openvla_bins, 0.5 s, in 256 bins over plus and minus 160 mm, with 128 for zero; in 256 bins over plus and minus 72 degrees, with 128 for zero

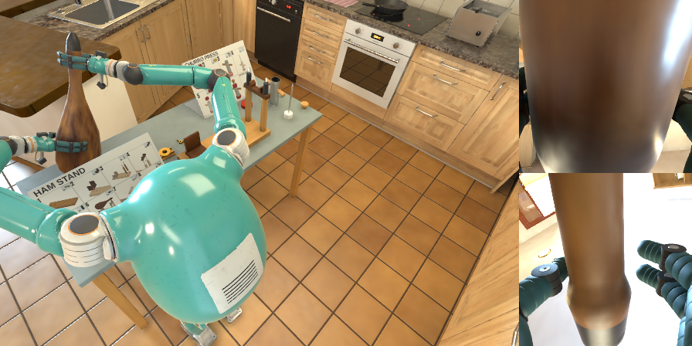R -666 -409 1014, -96 -27 -1, -13 49 -86, 54, tips 0 -37 145, 12 34 147, -12 35 147. L -756 -134 1174, 43 -21 88, -84 -43 32, 103, tips 0 57 147, 12 -62 146, -12 -63 146. Base. Camera 1788, 5 -66 -75

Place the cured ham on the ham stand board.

133 130 129 129 128 129 97 128 132 128 128 124 128 128 124 128 128 128 128 128 128 128 179 128 128 128 128 128 128 128 128 128 128 128 128
